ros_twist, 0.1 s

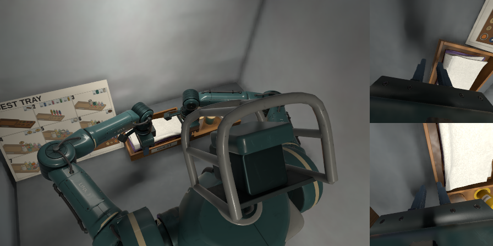R 459 -124 79, 0 0 -100, 100 -1 0, 28. L 462 63 79, 0 0 -100, 100 -1 0, 28. Base. Camera -102 244 903, 56 -36 -74, -45 -89 8

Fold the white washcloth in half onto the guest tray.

right_twist: {linear: {x: -0.049, y: -0.002, z: 0.049}, angular: {x: 0.00, y: 0.00, z: 0.00}}
right_gripper: {position: 0.028}
left_twist: {linear: {x: -0.051, y: 0.000, z: 0.047}, angular: {x: 0.00, y: 0.00, z: 0.00}}
left_gripper: {position: 0.028}
cmd_vel: {linear: {x: 0.000, y: 0.000}, angular: {z: 0.00}}
